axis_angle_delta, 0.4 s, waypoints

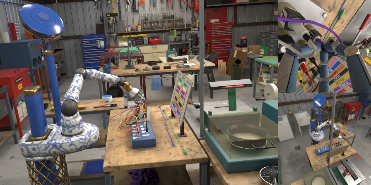R 579 370 1024, 68 -4 -73, 73 -6 68, 7, tips 0 -17 147, 9 2 143, -8 3 143. Base. Camera 471 -1662 1685, 3 96 -27, 100 -6 -7

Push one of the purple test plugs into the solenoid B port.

position: -0.1 0.0 -1.5; rotation: -0.24 0.95 -0.21 0.4; gripper: 0.8; thumb: 0.0 0.0 0.0; index: -1.8 -0.5 -1.1; middle: 1.7 -0.7 -1.1
